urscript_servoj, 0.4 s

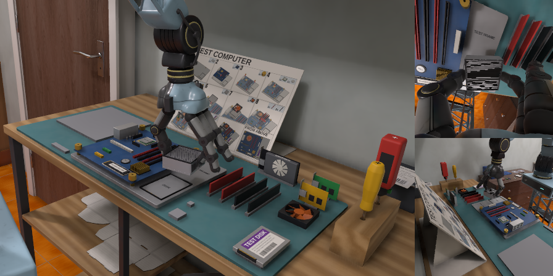R joints -30 17 -15 122 -3 41 80, 574 118 103, 5 -10 -99, 46 -88 11, 69, tips 0 -49 175, 30 102 174, 0 44 177, -30 94 177. Torso joints 463. Base. Camera 79 -598 514, 57 73 -39, 80 -59 8
servoj([-0.5184, 0.2880, -0.2693, 2.1288, -0.0505, 0.7086, 1.3915])
rq_move(139)
set_thumb([0.000, -0.049, 0.175])
set_index([0.030, 0.102, 0.174])
set_middle([0.000, 0.044, 0.177])
set_ring([-0.030, 0.094, 0.177])
set_torso([0.463])
set_base([0.000, 0.000, 0.0000])

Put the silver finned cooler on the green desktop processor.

servoj([-0.5192, 0.3263, -0.1119, 2.0647, -0.0745, 0.6899, 1.0225])
rq_move(164)
set_thumb([0.000, -0.016, 0.168])
set_index([0.030, 0.108, 0.170])
set_middle([0.000, -0.002, 0.162])
set_base([0.000, 0.000, -0.0001])
